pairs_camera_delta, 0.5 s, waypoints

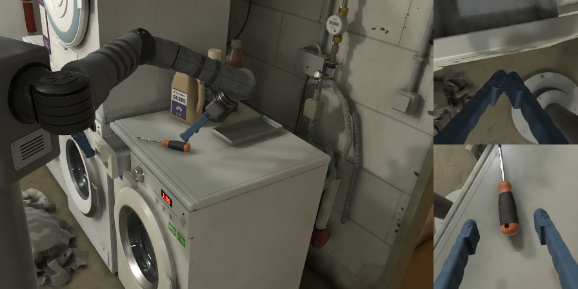R -87 -43 1410, -67 57 48, 33 -35 88, 76. L -454 31 1498, 28 79 54, 26 48 -84, 0. Camera 1575, 8 -87 -48

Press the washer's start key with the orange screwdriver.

R: position x=-16 y=+15 z=+14 rotation rx=+0.0 ry=+0.5 rz=+0.2 grip=-15 | L: position x=+18 y=-4 z=+11 rotation rx=+0.1 ry=+0.0 rz=-0.1
